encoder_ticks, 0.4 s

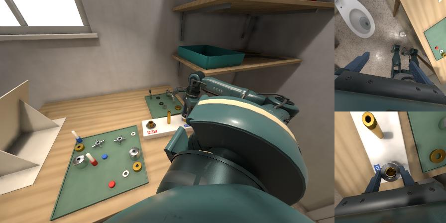R joints 111 123 -105 112 -94 91 -50, 220 -554 903, 11 9 -99, 64 -77 0, 50. L joints -5 125 38 118 -45 96 -136, 307 281 1163, 0 0 -100, 0 -100 0, 110. Torso joints 364. Base. Head -61 38. Camera 72 -75 1305, 39 -69 -61, -87 -49 0
3309,3451,851,3322,982,3087,1481,50,1986,3468,2475,3387,1533,3144,500,110,364,0,0,2048,1360,2479

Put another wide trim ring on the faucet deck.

3306,3452,839,3320,978,3073,1479,40,1986,3467,2475,3387,1533,3144,500,110,364,0,0,2048,1360,2479
